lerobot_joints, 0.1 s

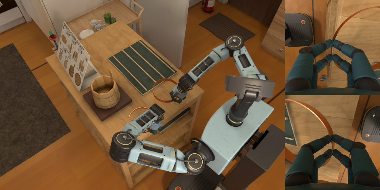R joints 103 38 -118 120 -107 66 87, 435 -111 102, 26 0 -97, -97 0 -26, 0, tips 18 -5 131, 19 6 131, -19 5 130, -19 -5 130. L joints 111 41 -127 127 -100 61 85, 393 139 99, 15 0 -99, 99 1 15, 0, tips 19 5 130, 19 -6 130, -19 -6 130, -19 6 130. Torso joints 765. Base. Camera -56 560 1328, 44 -36 -82, -69 -73 -5
{"right_j1.pos": 103.3, "right_j2.pos": 37.6, "right_j3.pos": -118.5, "right_j4.pos": 120.2, "right_j5.pos": -107.1, "right_j6.pos": 65.6, "right_j7.pos": 86.5, "right_grip.pos": 0, "right_thumb_x.pos": 18.4, "right_thumb_y.pos": -5.4, "right_thumb_z.pos": 130.6, "right_index_x.pos": 18.6, "right_index_y.pos": 5.7, "right_index_z.pos": 130.6, "right_middle_x.pos": -18.6, "right_middle_y.pos": 5.4, "right_middle_z.pos": 129.6, "right_ring_x.pos": -18.6, "right_ring_y.pos": -5.5, "right_ring_z.pos": 130.3, "left_j1.pos": 111.3, "left_j2.pos": 41.1, "left_j3.pos": -127.0, "left_j4.pos": 126.6, "left_j5.pos": -100.1, "left_j6.pos": 61.3, "left_j7.pos": 85.3, "left_grip.pos": 0, "left_thumb_x.pos": 18.5, "left_thumb_y.pos": 4.9, "left_thumb_z.pos": 129.8, "left_index_x.pos": 18.6, "left_index_y.pos": -6.0, "left_index_z.pos": 130.3, "left_middle_x.pos": -18.6, "left_middle_y.pos": -5.6, "left_middle_z.pos": 130.2, "left_ring_x.pos": -18.6, "left_ring_y.pos": 5.9, "left_ring_z.pos": 130.1, "t1.pos": 765.0, "forward.pos": 0.0, "left.pos": 0.0, "turn_left.pos": 0.0}

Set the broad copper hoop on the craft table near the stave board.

{"right_j1.pos": 103.4, "right_j2.pos": 37.7, "right_j3.pos": -118.5, "right_j4.pos": 120.3, "right_j5.pos": -107.4, "right_j6.pos": 65.5, "right_j7.pos": 86.7, "right_grip.pos": 0, "right_thumb_x.pos": 19.4, "right_thumb_y.pos": 18.7, "right_thumb_z.pos": 115.5, "right_index_x.pos": 16.6, "right_index_y.pos": -29.3, "right_index_z.pos": 103.6, "right_middle_x.pos": -20.6, "right_middle_y.pos": -27.6, "right_middle_z.pos": 104.6, "right_ring_x.pos": -19.6, "right_ring_y.pos": 30.5, "right_ring_z.pos": 100.4, "left_j1.pos": 111.3, "left_j2.pos": 41.1, "left_j3.pos": -127.0, "left_j4.pos": 126.7, "left_j5.pos": -100.2, "left_j6.pos": 61.4, "left_j7.pos": 85.5, "left_grip.pos": 0, "left_thumb_x.pos": 19.5, "left_thumb_y.pos": -20.1, "left_thumb_z.pos": 112.9, "left_index_x.pos": 17.6, "left_index_y.pos": 28.1, "left_index_z.pos": 104.3, "left_middle_x.pos": -19.6, "left_middle_y.pos": 28.4, "left_middle_z.pos": 104.3, "left_ring_x.pos": -19.6, "left_ring_y.pos": -27.1, "left_ring_z.pos": 105.1, "t1.pos": 765.1, "forward.pos": 2.3, "left.pos": 52.2, "turn_left.pos": -3.1}
